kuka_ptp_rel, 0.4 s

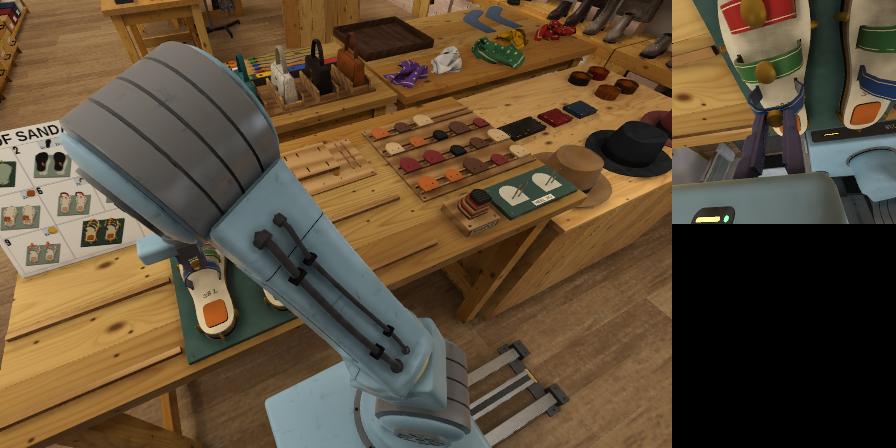R joints -54 28 -29 112 -146 -54 28, 440 242 99, -4 0 -100, 1 -100 0, 18. Torso joints 515. Base. Camera 9 151 626, 58 -28 -77, -43 -90 0

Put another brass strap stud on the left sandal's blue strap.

PTP_REL {A1 -0.08, A2 -0.08, A3 0.04, A4 0.16, A5 0.03, A6 0.28, A7 -0.06}
GRIP(32.6)
